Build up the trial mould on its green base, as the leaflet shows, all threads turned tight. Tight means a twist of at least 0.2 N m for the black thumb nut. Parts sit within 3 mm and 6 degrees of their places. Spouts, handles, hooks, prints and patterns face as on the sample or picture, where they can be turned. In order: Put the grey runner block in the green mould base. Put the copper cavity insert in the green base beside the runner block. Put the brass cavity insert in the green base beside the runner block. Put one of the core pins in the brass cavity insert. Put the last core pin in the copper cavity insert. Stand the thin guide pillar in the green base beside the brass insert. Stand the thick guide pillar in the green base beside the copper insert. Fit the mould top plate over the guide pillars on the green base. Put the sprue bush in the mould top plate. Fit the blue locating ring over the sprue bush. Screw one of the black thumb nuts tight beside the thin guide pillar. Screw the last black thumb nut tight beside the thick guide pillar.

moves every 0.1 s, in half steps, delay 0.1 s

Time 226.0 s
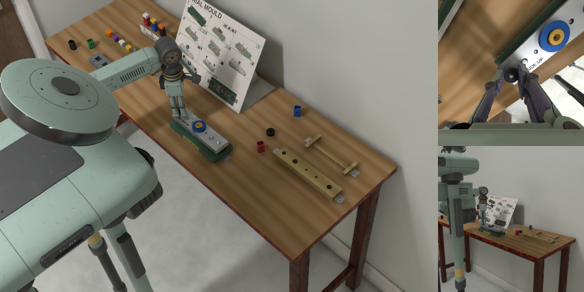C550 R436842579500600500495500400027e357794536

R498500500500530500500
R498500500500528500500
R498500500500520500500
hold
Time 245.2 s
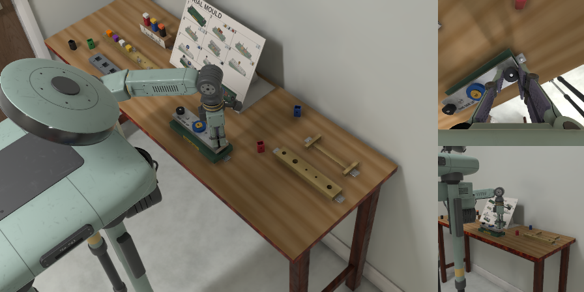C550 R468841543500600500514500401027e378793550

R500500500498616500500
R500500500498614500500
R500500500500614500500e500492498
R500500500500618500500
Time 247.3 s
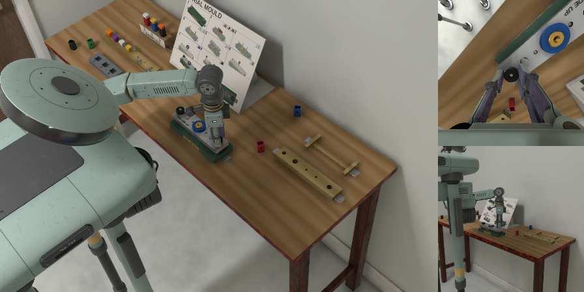C550 R468841543500600500500500600027e379797551

R500500502500456500500
R500500502500418500500
R500500500500396500500
R500500500500388500500
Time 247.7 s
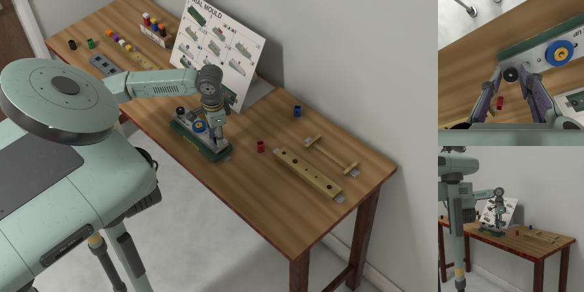C550 R468841543500600500462500593038e379795550

R500500500500384500500
R500500500500386500500e495460490
R500500500500386500500
R500500500500386500500
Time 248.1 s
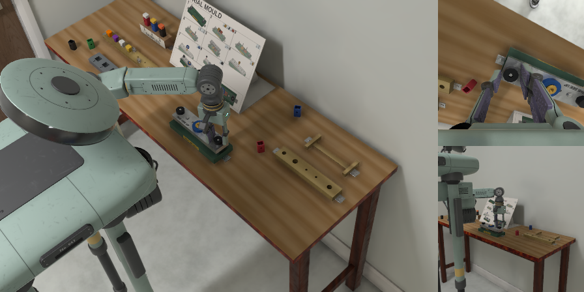C550 R468841543500600500410500544038e378788549

R500500500500382500500
R500500500500386500500
R500500500500386500500
R500500500500386500500
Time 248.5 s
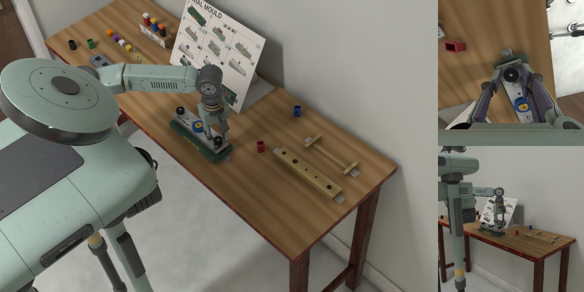C550 R468841543500600500407500463038e377780546

R500498500500382500500e500484494
R500500500500384500500e500492496
R500500500500386500500e500502500
R500500500500386500500e500502500
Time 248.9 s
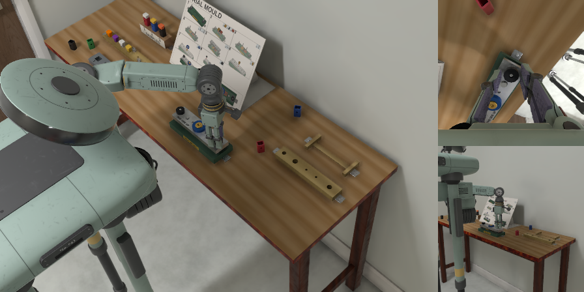C550 R468841543500600500465500406038e377775545

R500500500502386500500e500494498
R500500500502384500500e502504502
R500500500500384500500
R500500500500384500500e500506502
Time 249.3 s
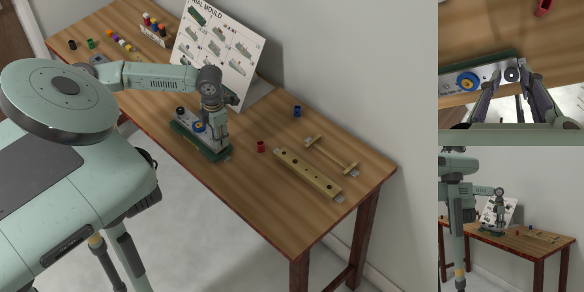C550 R467841543500600500546500411038e377775545

R500500500500382500500
R500500498500386500500e500504502
R500500500500384500500e500502502
R500500500500384500500e500498500
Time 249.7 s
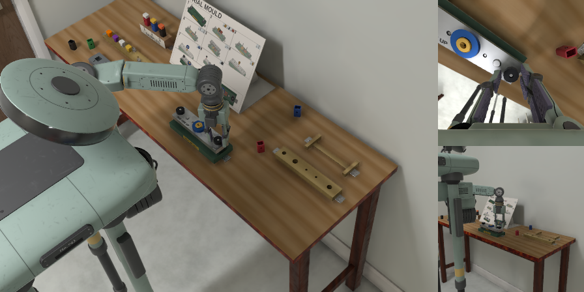C550 R467841543500600500599500485038e377775544

R500500500500386500500e500502500
R500500500500386500500
R500500500500390500500e501474490
R500500500500400500500e502480492
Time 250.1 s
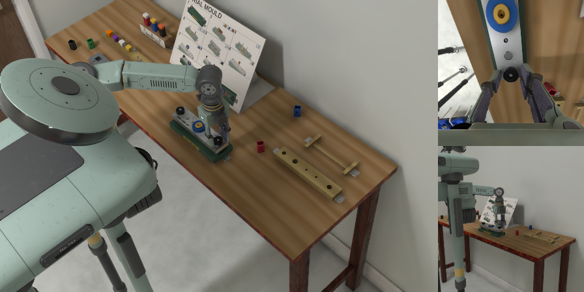C550 R468841543500600500579500562038e377774544

R500500500500438500500
R500500500500476500500
R500498500500496500500
hold
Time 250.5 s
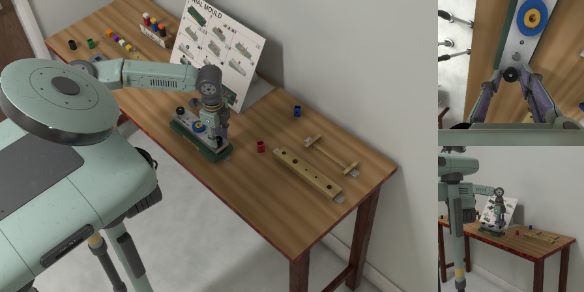C550 R468841543500600500550500587038e377771543

R500500500500500500462
R500502500500502500500e500508504
hold
R500500500500506500500
R500500500500514500500
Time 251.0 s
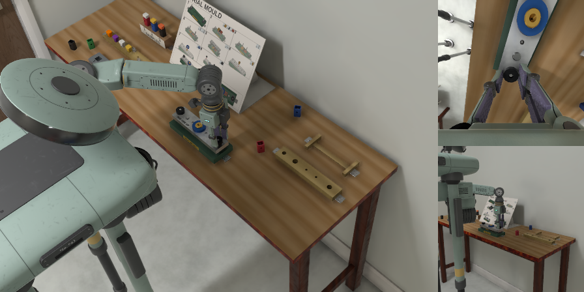C550 R468841543500600500551500586028e377772544

R500500500500544500500
R500500500500578500500
R500500500500600500500
R500500500500612500500e499542514
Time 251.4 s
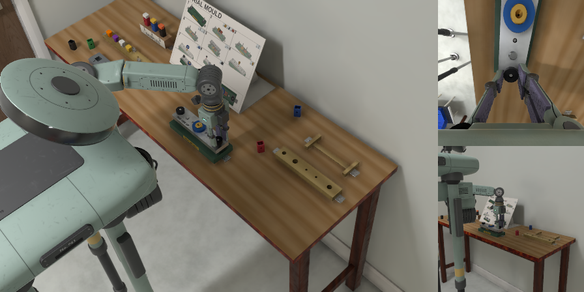C550 R468841543500600500568500573028e377775545

R500500500500616500500
R500500500500614500500
R500500500500616500500e503542512
R500500500500618500500
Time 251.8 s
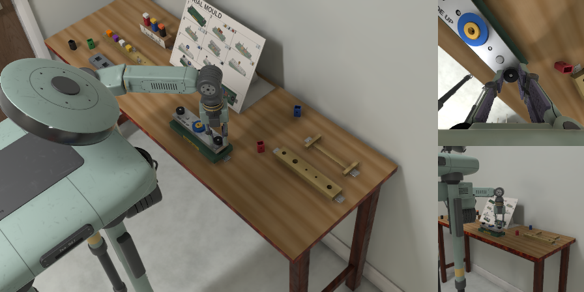C550 R468841543500600500600500493027e377783547

R500500500500614500500
R500500500500614500500
R500500500500614500500
R500500500500614500500e502510502
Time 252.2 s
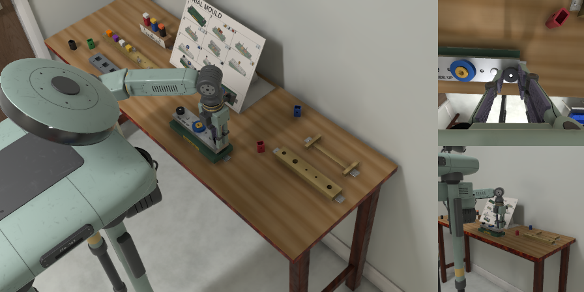C550 R468842543500600500561500421027e378791549

R500500500500616500500e502498500
R500500500500614500500
R500500500500616500500e504510502
R500500500500614500500e500492498
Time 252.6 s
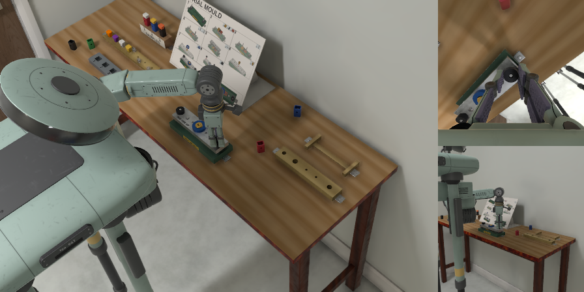C550 R468842543500600500482500402027e378793550

R500500500500614500500
R500500500500614500500
R500500500500614500500e504496500
R500500500500614500500e500488498
